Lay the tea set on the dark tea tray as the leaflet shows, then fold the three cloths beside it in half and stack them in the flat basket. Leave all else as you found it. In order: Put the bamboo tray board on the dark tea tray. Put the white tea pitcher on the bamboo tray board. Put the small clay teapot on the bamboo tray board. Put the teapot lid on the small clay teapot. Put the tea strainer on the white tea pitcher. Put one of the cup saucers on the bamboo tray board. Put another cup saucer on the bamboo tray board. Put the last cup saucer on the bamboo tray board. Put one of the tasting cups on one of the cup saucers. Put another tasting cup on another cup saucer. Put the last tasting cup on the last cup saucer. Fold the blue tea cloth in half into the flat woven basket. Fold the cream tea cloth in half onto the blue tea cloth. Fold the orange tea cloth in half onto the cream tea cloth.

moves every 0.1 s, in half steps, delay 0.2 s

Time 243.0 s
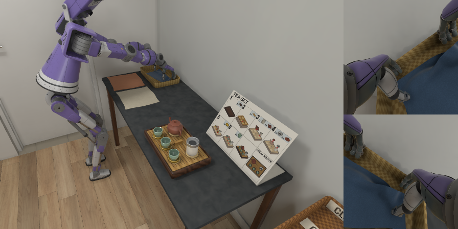C535 R496706673500600500588500547070t515503624i521589625m504589625r487587622e428632608 L475706713500600500412500453067t515496624i521414625m504415625r487416622e382648682

hold
hold
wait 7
R500496500e506506492 L500498500
R500490500e513514478 L500492500
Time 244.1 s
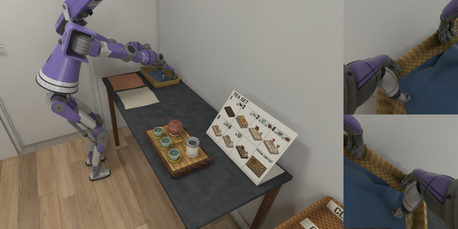C535 R496706673500600500588500547071t515504624i521589625m504590625r488590622e428632608 L475706713500600500412500453070t515496624i521411626m504411625r487411621e382648682

R500486498e521516468 L500484498
R500478498e525510467 L498478499
R500472498e525502469 L496472501
R498468499500500500500e526496471 L498468499
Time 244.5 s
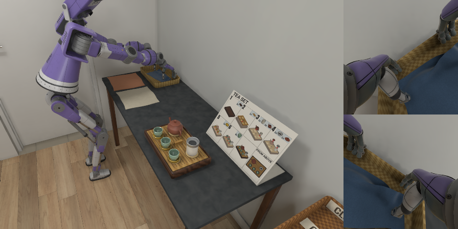C535 R496704673500600500588500547071t515504624i521589625m504590625r488590622e430634604 L475704713500600500412500453070t515496624i521411626m504411625r487411621e382648683

R495468497e526494471 L495470497
R492470494498500500500e524494471 L493472496
R488472493 L488472493
R484474492 L483474490
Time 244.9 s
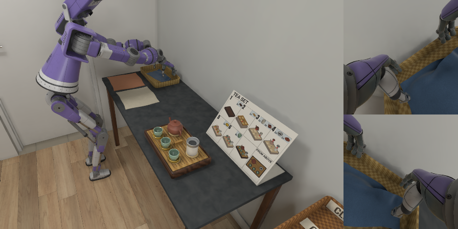C535 R495698673500600500588500547071t515504624i521589625m504590625r488590622e436634597 L474698713500600500412500453070t515496624i521411626m504411625r487411621e380649684

R481478488 L479478491
R479480489 L479480489
R479482489 L478482487
R479482489 L479482491
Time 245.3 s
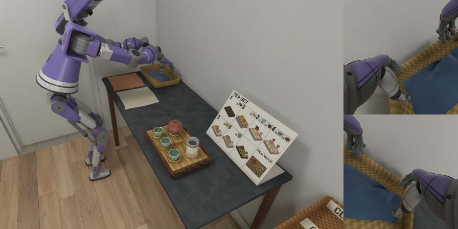C535 R492692671500600500588500547071t515504624i521589625m504590625r488590622e440634590 L471692711500600500412500453070t515496624i521411626m504411625r487411621e376651686

R481484490 L481484490
R485488491 L485486491
R488492495 L488492495
R493494496 L493496496
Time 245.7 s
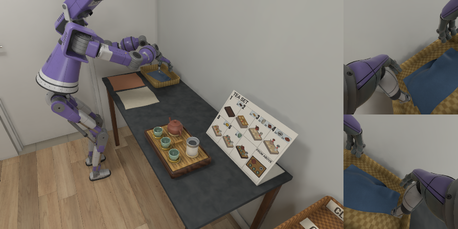C535 R487688668500600500588500547071t515504624i521589625m504590625r488590622e442635585 L466688708500600500412500453070t515496624i521411626m504411625r487411621e371653688

R495496497 L495496497
hold
hold
hold
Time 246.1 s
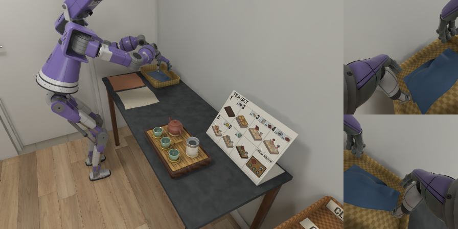C535 R485687667500600500588500547071t515504624i521589625m504590625r488590622e443635583 L464687707500600500412500453070t515496624i521411626m504411625r487411621e369654689

L502504500501500498500t500505500i500495500m500495500r500494500
L500510498503500495500t500511500i500489500m500489500r500490500
L499520496506500490500t500515499i500488500m500484500r500484500
L499526496507502486500t500512499i500491500
L497528497507502486500i500494499e471520499
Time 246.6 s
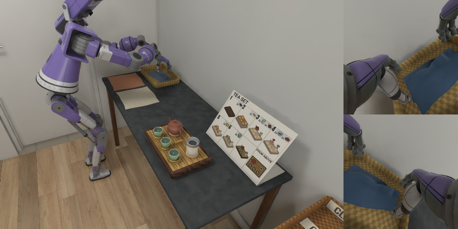C535 R485687667500600500588500547071t515504624i521589625m504590625r488590622e443635583 L465688707503600502412503453085t515503624i521403626m504403626r487403622e367656688

L495528497507500488500
L495530497506500490500i500497499
L497530497504500491500
L495530497502500493500
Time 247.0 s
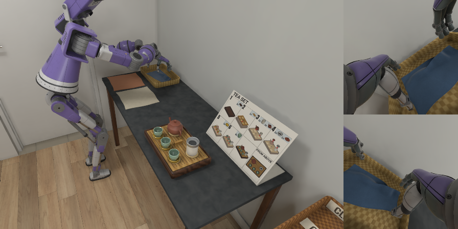C535 R485687667500600499588500547071t515504624i521589625m504590625r488590622e443636583 L464694707511599506412513454096t515512623i521396625m504394625r487394621e363659687

L495528495503500495500
L498522499
L498518499501500498500
L498512499
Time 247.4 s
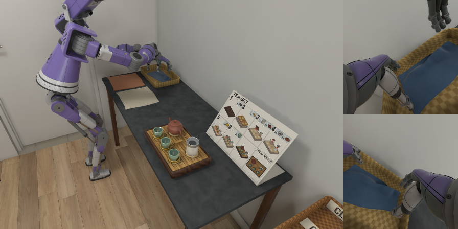C535 R485687667500600500588500547071t515504624i521589625m504590625r488590622e443635583 L464700706517598509413519454096t515513623i521394624m504394625r487394621e359662685

L498508499
hold
L500502500
hold
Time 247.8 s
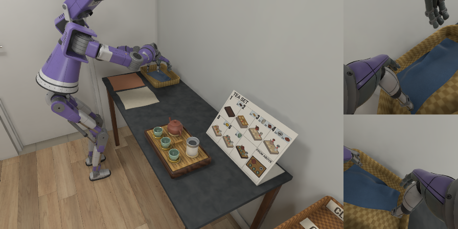C535 R485687667500600500588500547071t515504624i521589625m504590625r488590622e443635583 L463703706518598510413520454096t515513623i521394624m504394625r487394621e358664684

hold
hold
L500502500500500498500
L500506500
L498508500
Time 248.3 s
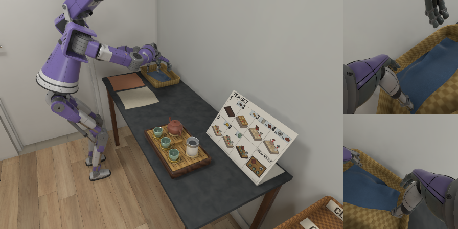C535 R485687667500600500588500547071t515504624i521589625m504590625r488590622e443635583 L463703706518598509413520454096t515513623i521394624m504394625r487394621e358664684

L500508500
L500508500
L500506500
L500506500
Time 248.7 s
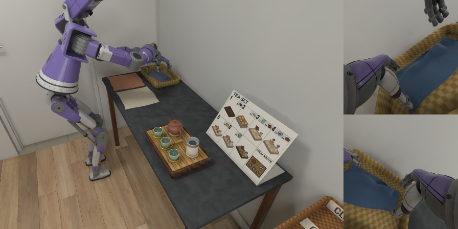C535 R485687667500600500588500547071t515504624i521589625m504590625r488590622e443635583 L463705706519598509413521454096t515513623i521394624m504394625r487394621e358664684

L500508500
L498508500
L499508502502498500500
L500500500500500500500
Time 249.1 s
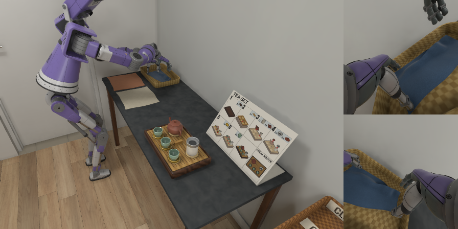C535 R485687667500600500588500547071t515504624i521589625m504590625r488590622e443635583 L463706706519598509413521454096t515513623i521394624m504394625r487394621e358664683

hold
hold
hold
Lt500499500
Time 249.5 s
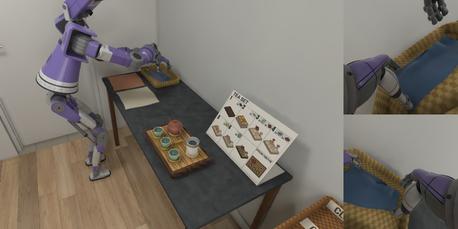C535 R485687667500600499588500547071t515504624i521589625m504590625r488590622e443636583 L463706706518598509413520454096t515513623i521394624m504394625r487394621e358664683

hold
L500500502502498500500
L500502502
L502502501
L503502503
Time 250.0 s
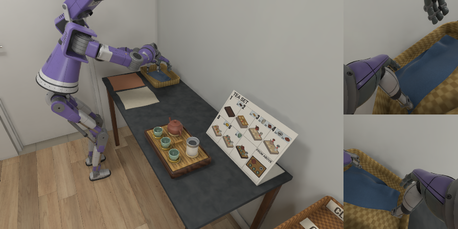C535 R485687667500600500588500547071t515504624i521589625m504590625r488590622e443635583 L463706706518598510414521454096t515512623i521394624m504394625r487394621e358664683

L503502505
L503502505
L503502505t500498500
L506502507t500497500
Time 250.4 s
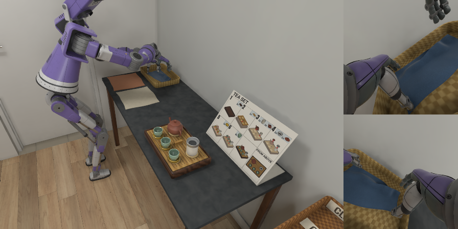C535 R485687667500600500588500547071t515504624i521589625m504590625r488590622e443635583 L464706707518598510414521454096t515513623i521394624m504394625r487394621e359664683

L506502507
L506502507t500496501
L504500507
L504502507
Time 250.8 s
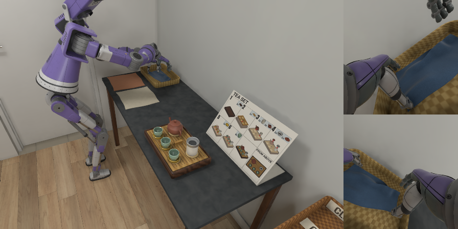C535 R485687667500600500588500547071t515504624i521589625m504590625r488590622e443635583 L465706708518598510414521454096t515511622i521394624m504394625r487394621e360663684

L504502507
L505502505
L505502505
L506502507
